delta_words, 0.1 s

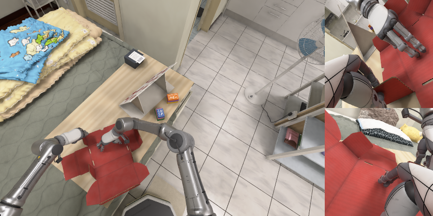R -218 1010 191, 2 98 -18, -96 -3 -29, 104, tips 9 -9 133, 26 112 135, 7 113 135, -11 44 71. L -389 978 240, -2 97 25, -80 14 -59, 0, tips 19 -44 122, 20 -57 123, 7 -47 75, -11 -44 67. Base. Camera 1140, 10 90 43, 99 -11 0

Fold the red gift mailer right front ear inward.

R right 4 down 16 near 2 ccw 1 tipright 2 close 14t501503501i500500500m499493503r500500500 L right 5 up 7 near 10 tipnear 1 cw 1 tipright 1t503475486i504523483m500500497r500500497 B500500500
